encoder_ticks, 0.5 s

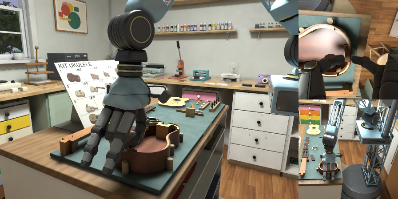R joints -33 39 21 106 -19 36 -25, 468 505 76, 0 5 -100, 0 100 5, 16, tips 0 -21 158, 30 116 164, 0 18 160, -30 113 166. Torso joints 540. Base. Camera 197 908 307, 46 -86 -22, -88 -47 1
1673,2497,2292,3254,1830,2461,1767,16,0,-21,158,30,116,164,0,18,160,-30,113,166,540,0,0,2048

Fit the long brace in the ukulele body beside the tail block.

1706,2466,2298,3295,1835,2450,1746,16,0,-20,158,30,122,159,0,19,160,-30,124,157,540,0,0,2048
